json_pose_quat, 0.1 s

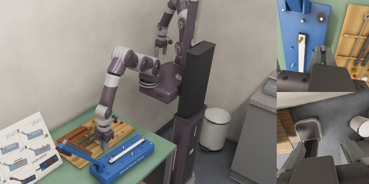R 303 -278 253, 0 0 -100, 0 -100 0, 94. L -4 620 118, 1 -1 -100, 100 -6 1, 14. Base. Camera -810 1409 1127, 52 -68 -51, -77 -63 5
{"right": {"position": [0.303, -0.278, 0.253], "rotation": [0.000, -1.000, 0.000, 0.001], "gripper": 0.094}, "left": {"position": [-0.004, 0.620, 0.118], "rotation": [0.006, 0.729, 0.685, -0.002], "gripper": 0.014}, "base": [0.000, 0.000, 0.000]}

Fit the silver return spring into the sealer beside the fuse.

{"left": {"position": [-0.040, 0.654, 0.123], "rotation": [0.002, 0.729, 0.685, -0.001], "gripper": 0.011}}
